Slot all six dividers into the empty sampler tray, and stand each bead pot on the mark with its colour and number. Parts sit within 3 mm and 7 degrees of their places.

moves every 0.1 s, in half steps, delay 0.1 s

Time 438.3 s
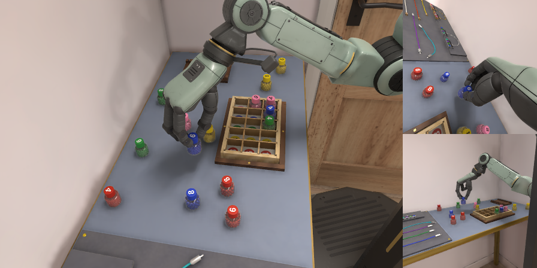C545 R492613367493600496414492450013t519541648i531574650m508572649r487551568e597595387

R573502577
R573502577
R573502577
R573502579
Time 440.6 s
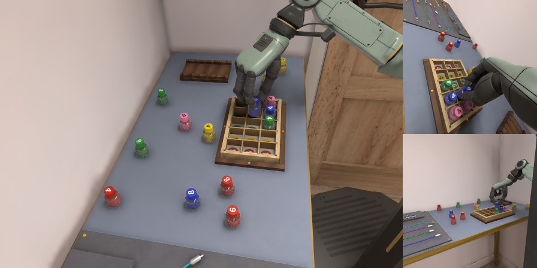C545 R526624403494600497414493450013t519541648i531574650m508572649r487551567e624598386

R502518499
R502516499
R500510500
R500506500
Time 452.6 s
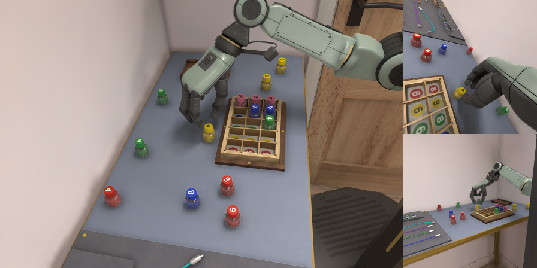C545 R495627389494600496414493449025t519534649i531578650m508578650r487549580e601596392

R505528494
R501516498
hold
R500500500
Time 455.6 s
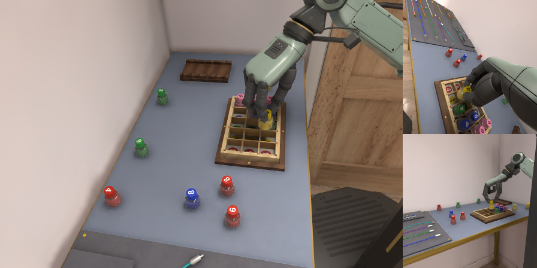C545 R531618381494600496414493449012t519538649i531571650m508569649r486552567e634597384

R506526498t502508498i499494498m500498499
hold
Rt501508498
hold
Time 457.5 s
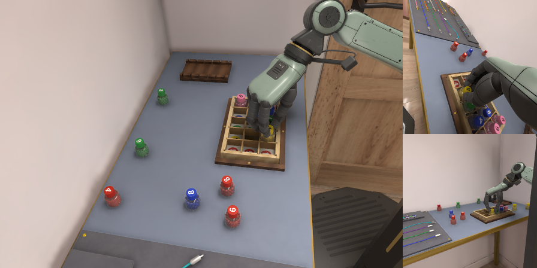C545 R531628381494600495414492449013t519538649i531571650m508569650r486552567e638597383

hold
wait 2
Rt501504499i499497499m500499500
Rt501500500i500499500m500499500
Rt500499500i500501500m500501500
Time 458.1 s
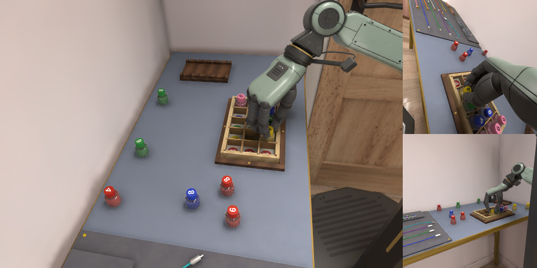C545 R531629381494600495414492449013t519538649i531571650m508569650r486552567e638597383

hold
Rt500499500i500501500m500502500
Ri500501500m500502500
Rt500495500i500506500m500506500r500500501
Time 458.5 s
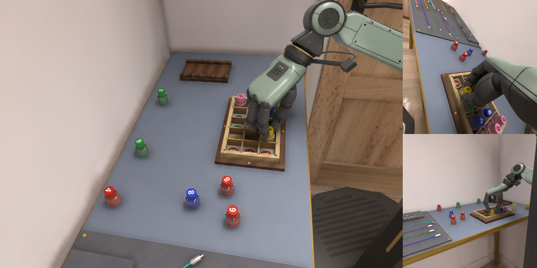C545 R531629381494600495414492449016t519536649i532572650m508571650r486552567e638597383

Ri499507500m500507500r500498505
Rt500498500i499505500m500506500r500499506
Rt500501500r500499506
R499488498r501499506
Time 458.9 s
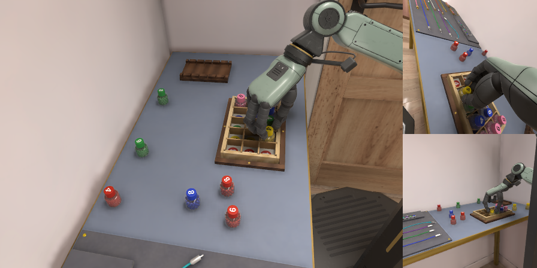C545 R531629381494600495414492449027t519532649i531579650m508578650r486551573e638597383

R496468499r501498505
R475460499499502498500r501498504
R442468500499504498500
R417482502500508500500
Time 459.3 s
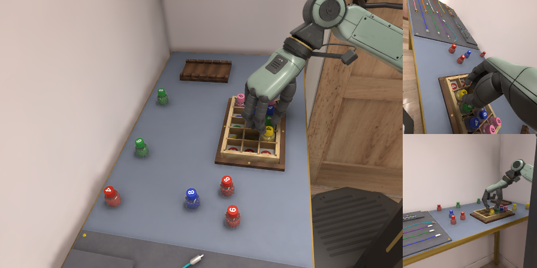C545 R527622381494600495413493450026t519533649i531579650m508578650r487549579e630598385

R404492499500510500500r500500501
R399496498500512500500
R398498499501514502500
R398500499501516502500
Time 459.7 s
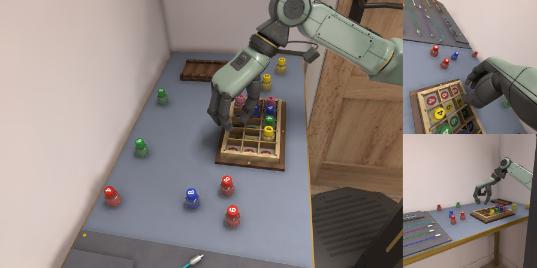C545 R506620381495600496410494457026t519533649i531579650m508578650r487548580e610597389

R398500499501516502500
R398500499501514502500
R398500501501514504500
R398500501503516503500
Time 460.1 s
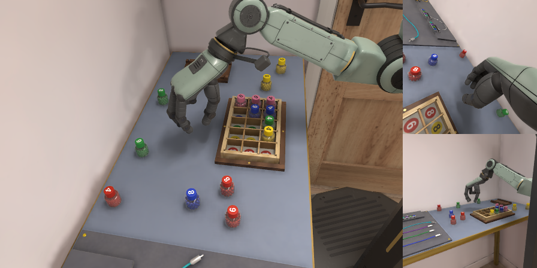C545 R483620381495600497406494468026t519533649i531579650m508578650r487548580e591593390

R398500501502516501500
R404500499501512502500
R412502499501510504500
R432508501501510504500
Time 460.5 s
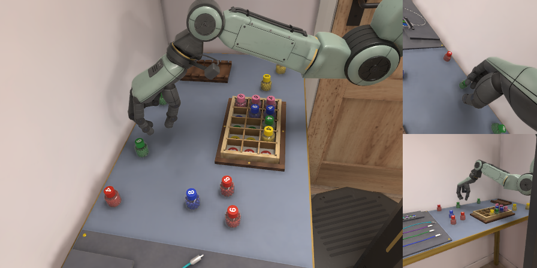C545 R461620381495600498403494478026t519533649i531579650m508578650r487548580e574585389

R456518500
R477520500501504502500
R492512500
hold
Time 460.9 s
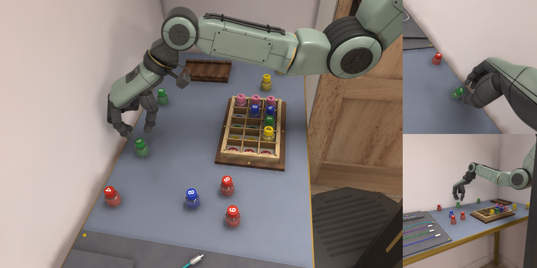C545 R452624381494600499402494482026t519533649i531579650m508578650r487548580e569583389

hold
hold
hold
R503508495
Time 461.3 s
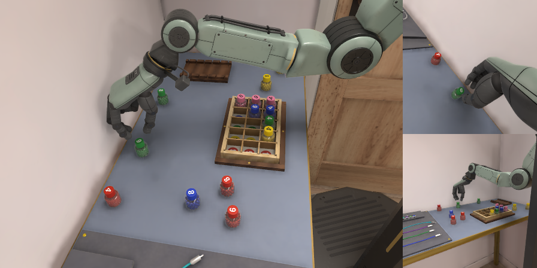C545 R452624381493600499402493482026t519533649i531579650m508578650r487548580e569583389

R503514489
R504520486
R503520491
R503520495
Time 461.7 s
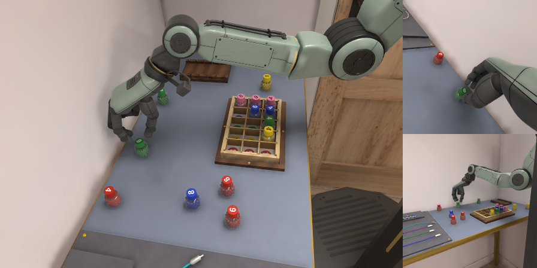C545 R452627378493600499402493482026t519533649i531579650m508578650r487548580e570584388

R501518498
R500512500
hold
hold
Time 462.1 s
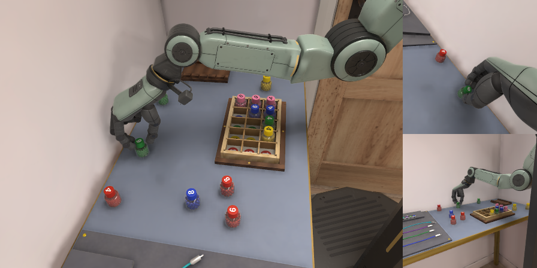C545 R452630378493600499402493482026t519533649i531579650m508578650r487548580e571584388

hold
Rt500504500i500495500m500497500
Rt500506500i500494500m500495500
Ri500493500
Rt500505500i500493500m500495500
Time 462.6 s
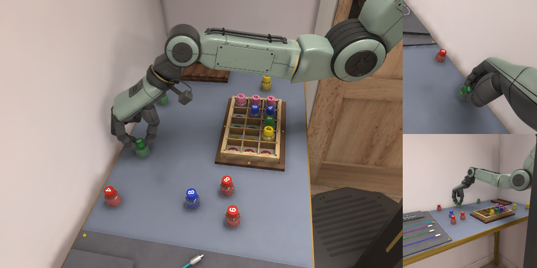C545 R452630378493600499402493482017t519538649i531574651m508574650r487548580e571584388

Rt500500499i500498499m500495500
Rm500495500
Rt501500499m500495500
Rt501506499i500496499m500500499
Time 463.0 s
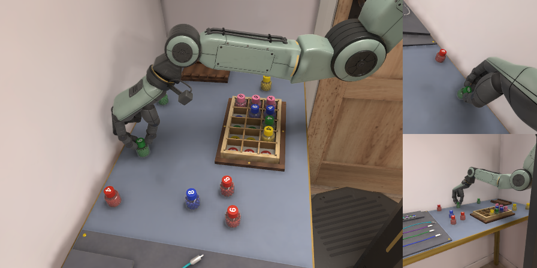C545 R452630378493600499402493482015t519536649i531572650m508570650r487548580e571584388

Rt501511498i499494499m500499498r500500497
Rt501512498r500500496
Rt501510498i499494499m500497499
Rt501508498r500500496
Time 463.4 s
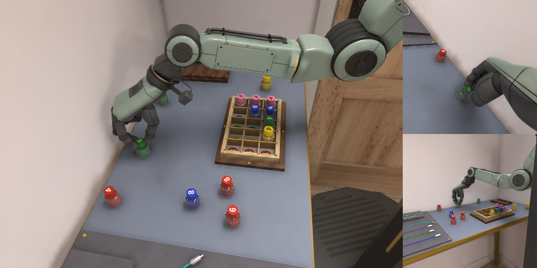C545 R452630378493600499402493482013t519539649i531572651m508571650r487548576e571584388

R500488500
R500464500r500500497
R507440502500498500500t501509498r500500497
R522426504500496500500
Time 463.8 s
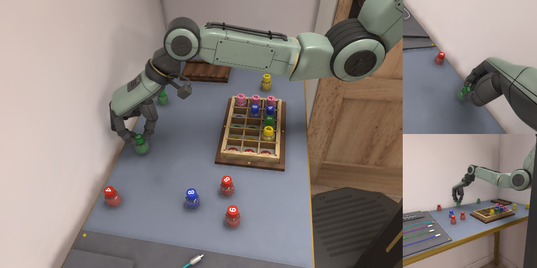C545 R454621378493600499402493481013t519539649i531571651m508570650r487549572e570584388

R549434511500492500500r500501497
R580460516499488498500t501511497i499493498m500496498r500501497
R598482521499484498500t502512497
R604494521499482498500m500495498r499501498
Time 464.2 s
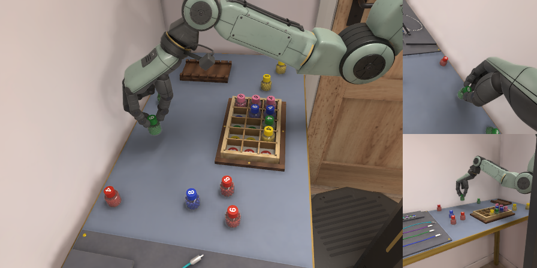C545 R469613381493600499404493473012t519539649i532571651m508570650r487550569e581589390

R605500523499482498500i498493497r499502499
R605502523499482498500
R604502521499482498500
R604502521499482498500
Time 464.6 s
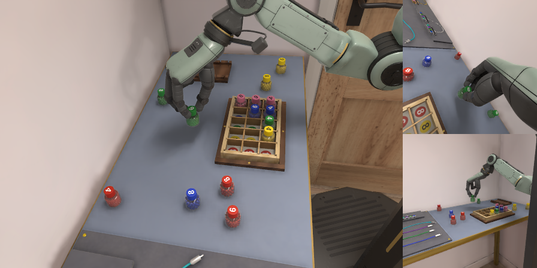C545 R492613386492600498408492461012t519539649i531571650m509570650r486551568e598595391

R607502523499482496500
R607502523499484496500
R598508521499488498500
R587518518
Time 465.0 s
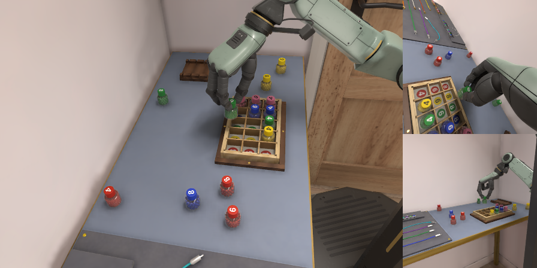C545 R515613391493600497414492450012t519539649i531571650m509570650r486551568e615598389

R564530512
R535540506
R513534502501498498500
R502516501
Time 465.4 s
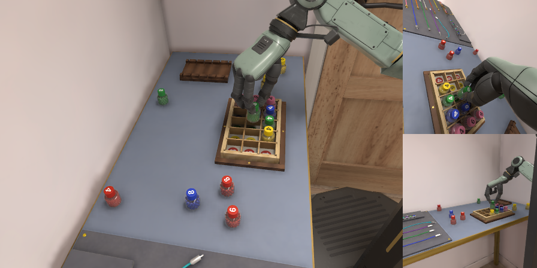C545 R524620393493600497414493449012t519539649i531571650m509570650r486551568e625598386

hold
hold
hold
hold
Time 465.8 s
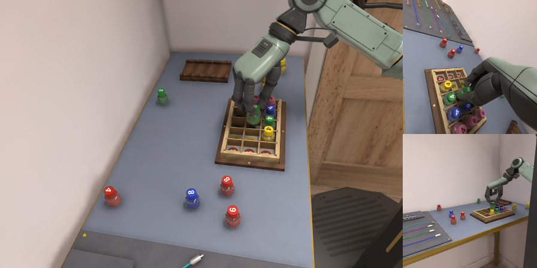C545 R524621393494600497414493449012t519539649i531571650m509570650r486551568e625598386

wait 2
R498504501499500498500
R496508499499500496500
R498512499
R500516500
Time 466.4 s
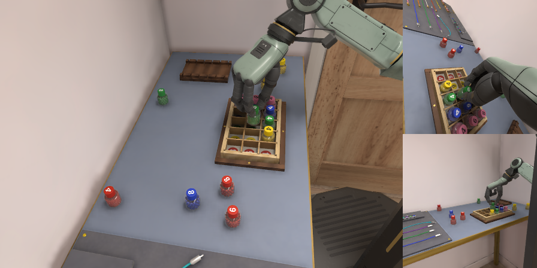C545 R523622393496600496414494449012t519539649i531571650m509570650r486551568e624598386

R500520500
R500522500
R500520500
R500516500
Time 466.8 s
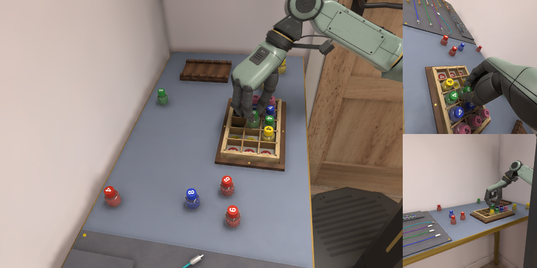C545 R523627393496600496414494449012t519539649i531571650m509570650r486551568e626598386

R500510500
R500506500
hold
hold
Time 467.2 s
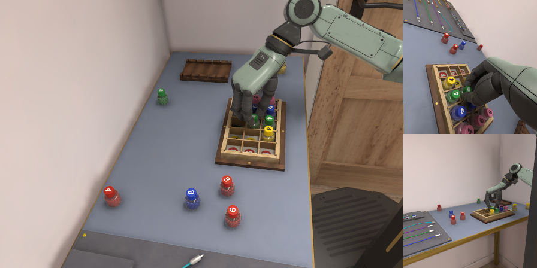C545 R523629393496600496414494449012t519539649i531571650m509570650r486551568e626598385

hold
Rt501506498i499497499m500498499
Rt499500500i500499500m500499500
Rt500499500i500501500m500501500
hold
Rt501500500i500501500m500502500
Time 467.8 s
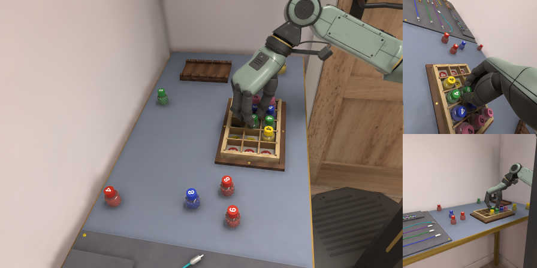C545 R523629393496600496414494449015t519537649i531572650m509571650r486551568e626598385

Rt500499500i500501500
Rt500495500i500505500m500506500r500500501
Ri499507500m500508500r500498505
Rt501497500i499505500m500506500r500499506
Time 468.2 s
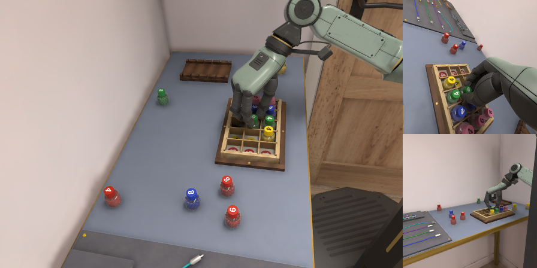C545 R523629393496600496414494449024t519533649i531577650m509577650r486551569e626598385

Rt501500500m500502500r500499506
Rr500499506
Ri500499500r500499505
R499488498r500499504
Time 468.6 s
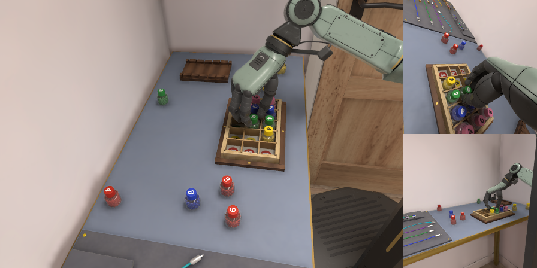C545 R523629393496600496414494449027t519533649i530579650m509579650r486549577e626598385

R499468496
R487460483
R469466459
R453478439
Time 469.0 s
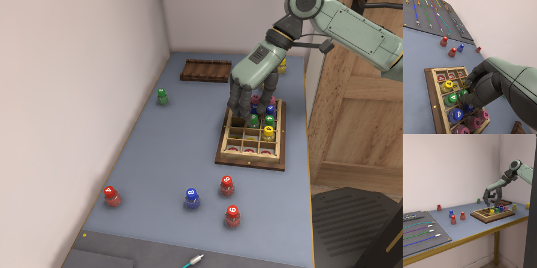C545 R521622390495600497414494449026t520533649i530578650m509579650r486549579e622598387

R445492427
R442498423
R441500421499500502500
R439500422
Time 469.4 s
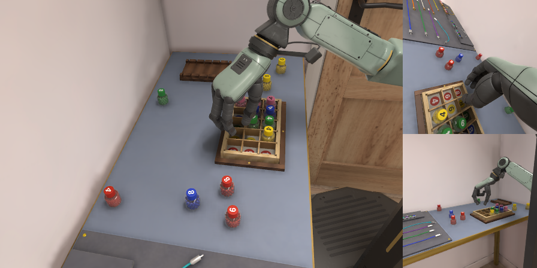C545 R509620374496600497414495449026t520533649i530578650m509579650r486549579e612597388

R439500422
R439500422
R439500422
R445500427499500504500
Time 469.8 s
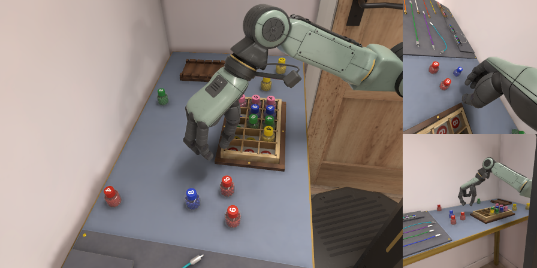C545 R494620354496600497414495449026t520533649i530578650m509579650r486549579e599595384

R449502434
R460510449
R474520468
R487520483
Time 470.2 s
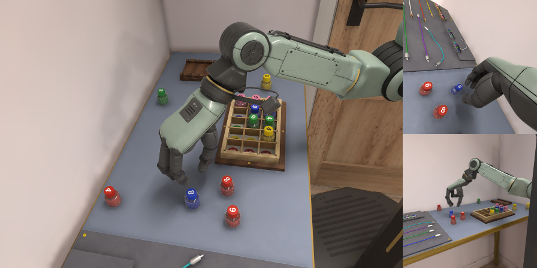C545 R485622343495600497414494449026t520533649i530578650m509579650r486549579e592593380

hold
hold
hold
hold
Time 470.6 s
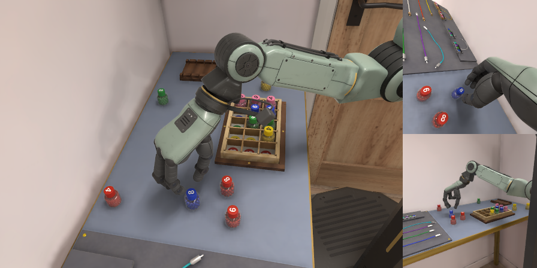C545 R484624342494600497414493449026t520533649i530578650m509579650r486549579e592593380

hold
R503508495
R507516489
R509520489
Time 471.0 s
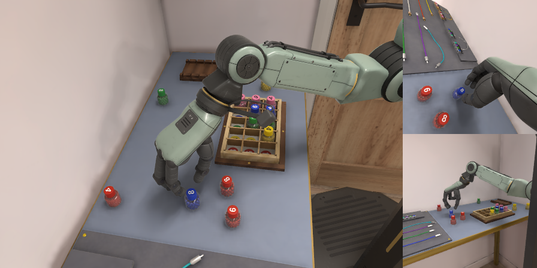C545 R485626340494600497414493449026t520533649i530578650m509579650r486549579e593593380

R506520492
R503520495
R502518499
R500510500
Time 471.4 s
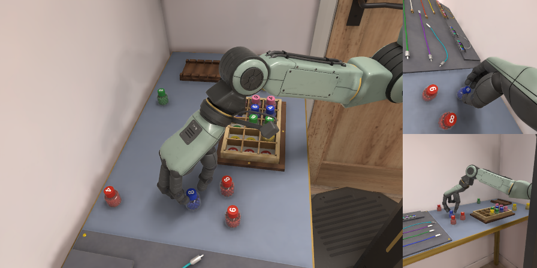C545 R486630339494600497414493449026t520533649i530578650m509579650r486549579e594594380

hold
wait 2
Rt500505499i500495499m500497500
Rt500507499i500494499m500495500
Rt500506500i500494500
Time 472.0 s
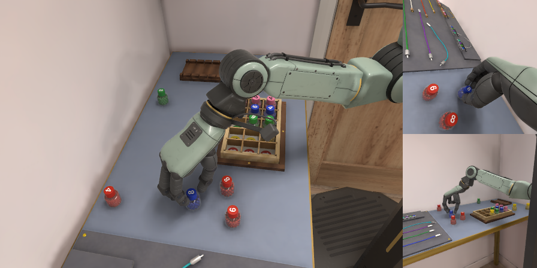C545 R486630339494600496414493449022t520536649i530576650m509577650r486549579e594594380

Rt500504500i500496500m500495500
Rt500498500i500501500m500495500
Rm500495500
Rt500505499i500497499m500500499
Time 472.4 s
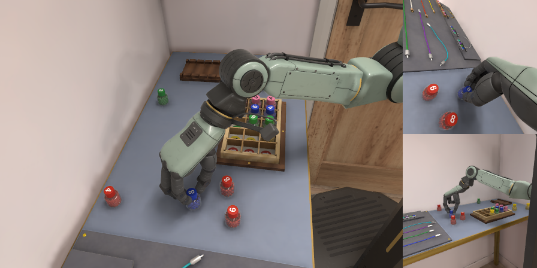C545 R486630339494600496414493449016t519537649i531573650m509572650r486549579e594594380

Rt501511498i500494499m499499499r500500498
Rr500500496
Rt500507498i499497499
Ri499496499m500497499r500500497
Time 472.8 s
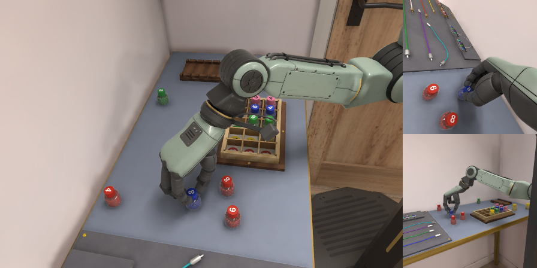C545 R486630339494600496414493449013t520540649i531572650m508572650r486549577e594594380

Rt501508498i499495499r500500497
R500488500r500501497
R500466500r500501497
R502442508m500497498r500501497
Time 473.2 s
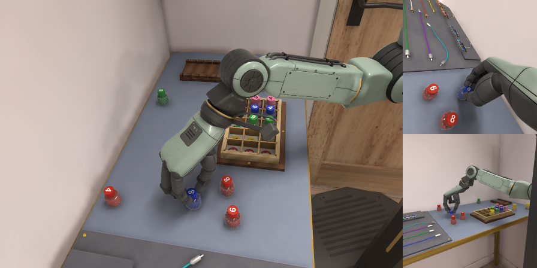C545 R486627339494600496414493449013t519540649i531572650m508572650r486549572e594594380

R510424520
R519432544t501509497i499494498m500496498r500501497
R532458572t501511497r500501497
R541482590i498493498
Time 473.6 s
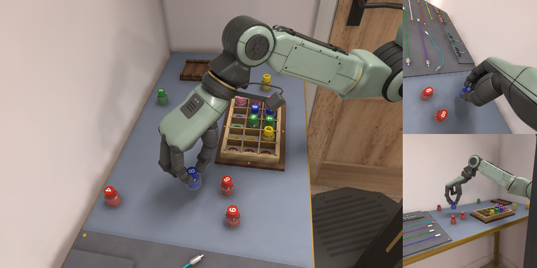C545 R489614346493600496414492449013t519540649i531572650m508572649r486550569e595594383

R545494595r500501499
R545500595t502511497
R545502597
R545502597
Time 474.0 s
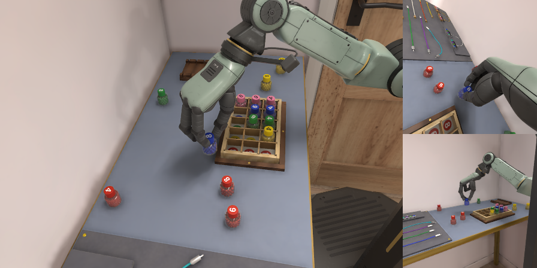C545 R499613367493600496414492449013t519540648i531572650m508572649r486551568e604596388

R545502597
R545500597
R545502597
R541508590
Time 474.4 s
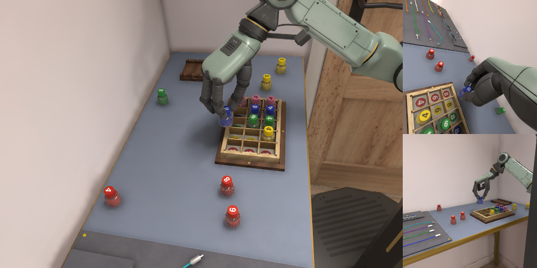C545 R509613389493600496414492449013t519540649i531572650m508572649r486552568e610597391

R536518581
R528530559
R515540531
R505532511
